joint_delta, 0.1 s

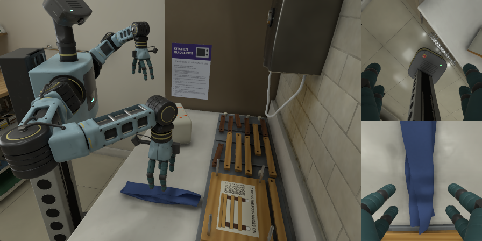R joints 114 92 -109 121 -88 94 140, 372 -387 84, 0 0 -100, 36 93 0, 73, tips 19 -44 131, 19 45 131, -19 45 131, -19 -45 131. L joints 128 75 -95 129 -62 107 -3, 322 260 222, 0 0 -100, 48 -88 0, 112, tips 19 66 131, 19 -66 131, -19 -66 131, -19 66 131. Torso joints 693. Base. Camera 333 -968 563, 14 88 -45, 99 -15 2

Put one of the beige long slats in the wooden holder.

R480506486508475473506501t500500499i500500499m500500499r500500499
